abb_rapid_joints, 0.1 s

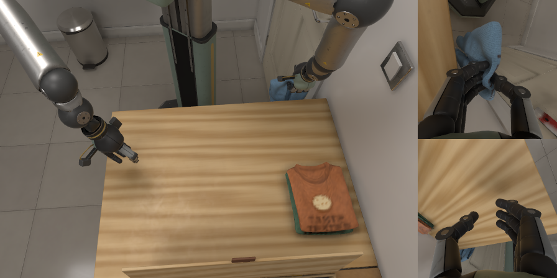R joints 88 -13 -113 68 -54 15 -99, 466 209 134, -11 26 -96, 6 -96 -27, 32, tips 0 -26 145, 23 24 146, 0 24 147, -23 24 146. L joints -30 104 -83 113 0 7 126, -131 486 61, -39 -30 -87, -69 -54 49, 3, tips 0 11 144, 23 -6 145, 0 -10 147, -23 -5 145. Torso joints 858. Base. Camera 616 627 925, -37 -28 -88, -57 82 -2
T_ROB_R: MoveAbsJ [88.4,-13.4,-112.8,67.5,-53.7,14.8,-99.1], vmax, fine, tool0;
T_ROB_R: g_MoveTo 32.1;
T_ROB_R: Set_thumb [0.0,-25.9,144.8];
T_ROB_R: Set_index [23.0,23.8,146.5];
T_ROB_R: Set_middle [0.0,23.9,146.6];
T_ROB_R: Set_ring [-23.0,23.7,146.3];
T_ROB_L: MoveAbsJ [-30.3,103.5,-82.7,113.1,0.1,7.5,125.9], vmax, fine, tool0;
T_ROB_L: g_MoveTo 2.8;
T_ROB_L: Set_thumb [0.0,10.7,143.6];
T_ROB_L: Set_index [23.0,-5.5,145.4];
T_ROB_L: Set_middle [0.0,-9.8,146.9];
T_ROB_L: Set_ring [-23.0,-5.4,145.4];
Set_torso [858.1];
Set_base [0.0,0.0,0.0];

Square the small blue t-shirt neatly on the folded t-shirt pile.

T_ROB_R: MoveAbsJ [88.4,-13.3,-112.7,67.6,-53.7,14.7,-99.1], vmax, fine, tool0;
T_ROB_R: g_MoveTo 32.0;
T_ROB_R: Set_thumb [0.0,-26.0,144.7];
T_ROB_R: Set_index [23.0,23.4,146.5];
T_ROB_R: Set_middle [0.0,23.6,146.6];
T_ROB_R: Set_ring [-23.0,24.5,146.4];
T_ROB_L: MoveAbsJ [-29.8,102.7,-80.8,111.1,-3.0,9.7,126.4], vmax, fine, tool0;
T_ROB_L: g_MoveTo 0.0;
T_ROB_L: Set_thumb [0.0,6.0,141.7];
T_ROB_L: Set_index [23.0,-5.0,144.8];
T_ROB_L: Set_middle [0.0,-4.8,145.0];
T_ROB_L: Set_ring [-23.0,-4.9,145.2];
